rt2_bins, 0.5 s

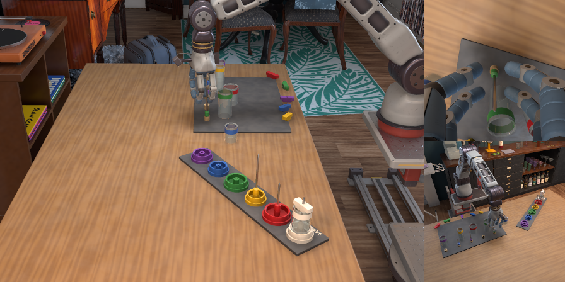R 963 54 92, 0 0 -100, 33 -95 0, 27, tips 18 -22 147, 18 21 147, -18 21 146, -18 -21 146. Base. Camera 944 1577 772, -1 -88 -48, -100 0 1

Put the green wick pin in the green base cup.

0 128 128 120 128 128 128 211 128 132 128 128 124 128 128 126 128 128 130 128 128 128 128
